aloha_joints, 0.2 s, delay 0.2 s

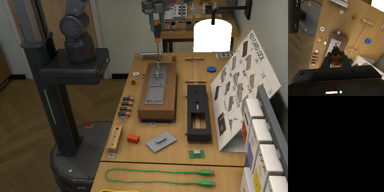R joints 1 20 96 0 64 -116, 460 -71 262, 0 0 -100, 90 43 0, 31. Torso joints 486. Camera 584 -1263 721, -14 81 -56, 99 12 -8
[0.012, 0.342, 1.684, -0.005, 1.111, -2.026, 0.28, 0.486]

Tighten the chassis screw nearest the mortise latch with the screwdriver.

[0.016, 0.351, 1.689, 0.004, 1.097, -1.591, 0.20, 0.486]
